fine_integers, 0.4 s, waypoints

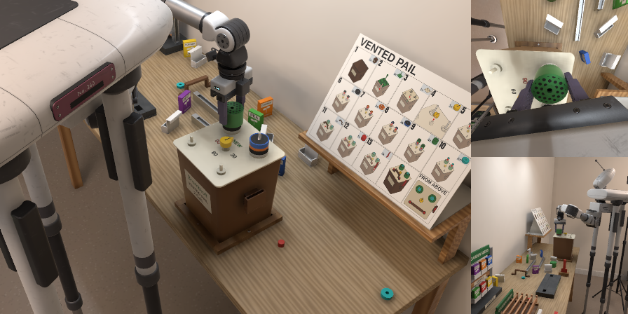R 503 -169 290, 0 -1 -100, 99 -17 0, 58. Base. Camera -485 -723 1117, 66 36 -65, 49 -87 1
50272,-16865,28961,23942,20269,-91,5845,0,0,0

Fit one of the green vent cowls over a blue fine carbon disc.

50286,-16868,27265,23926,20270,-91,5567,0,13,1
